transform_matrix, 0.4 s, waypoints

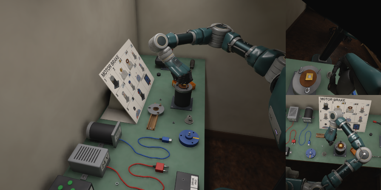R 433 -216 167, -9 -10 -99, -91 41 4, 2, tips 17 34 107, 19 57 108, 6 44 66, -10 42 59, -21 41 54. Base. Camera 387 577 682, 23 -77 -59, -96 -26 -4
matrix: -0.401 -0.912 -0.090 0.433 -0.907 0.409 -0.099 -0.216 0.127 0.041 -0.991 0.167; gripper: 0.002; thumb: 0.017 0.034 0.107; index: 0.019 0.057 0.108; middle: 0.006 0.044 0.066; ring: -0.010 0.042 0.059; little: -0.021 0.041 0.054
base: 0.000 0.000 0.000

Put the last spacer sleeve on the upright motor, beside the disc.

matrix: 0.135 -0.990 -0.033 0.410 -0.982 -0.130 -0.137 -0.252 0.132 0.051 -0.990 0.157; gripper: 0.000; thumb: 0.018 0.036 0.106; index: 0.019 0.053 0.106; middle: 0.006 0.044 0.067
